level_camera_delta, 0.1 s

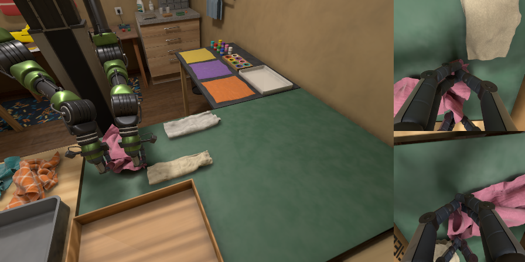R -364 559 389, -3 100 9, -32 -9 94, 0, tips 0 -6 145, 12 0 146, -12 5 148. L -241 563 412, 0 100 2, 13 2 -99, 0, tips 0 0 143, 12 -5 147, -12 1 146. Base. Camera 600, -3 70 72, 100 4 0

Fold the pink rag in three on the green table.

R498490498500500500500t500527482i500480488m500474485 L500490502500500500501t500478485i500521488m500519488 B500500500
